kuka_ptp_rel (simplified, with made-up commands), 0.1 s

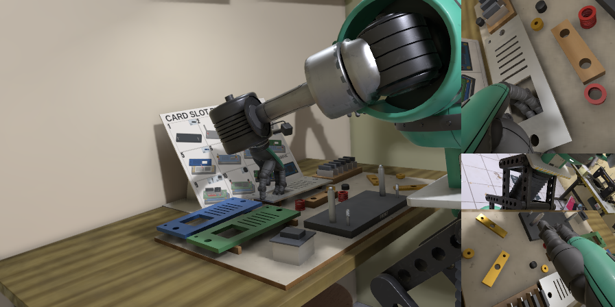R joints 96 56 -86 59 120 -115 -119, 476 -389 1004, -1 0 -100, -65 76 1, 30, tips 56 104 74, 27 143 97, 5 153 102, -18 142 101, -40 123 85. L joints 76 16 -80 71 80 -71 -31, 519 -15 839, -4 31 -95, -12 94 31, 47, tips 15 -14 124, 24 -76 125, 6 -75 125, -10 -40 66, -21 -39 59. Torso joints 260. Base. Camera -255 831 1178, 72 -67 -18, -69 -72 -9

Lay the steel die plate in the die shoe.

R: PTP_REL {A1 -0.01, A2 -0.05, A3 -0.01, A4 -0.09, A5 -0.01, A6 -0.01, A7 -0.04}
R: GRIP(30.1)
L: PTP_REL {A1 1.17, A2 -2.05, A3 -1.02, A4 -1.94, A5 -0.66, A6 -2.27, A7 0.72}
L: GRIP(9.8)
L: SET_thumb({thumb_x 1.5, thumb_y -15.3, thumb_z -5.1})
L: SET_index({index_x -0.6, index_y 7.9, index_z -2.0})
L: SET_middle({middle_x 0.0, middle_y 7.4, middle_z -2.4})
L: SET_ring({ring_x 0.0, ring_y 0.0, ring_z -1.0})
L: SET_little({little_x 0.4, little_y -0.1, little_z -1.5})
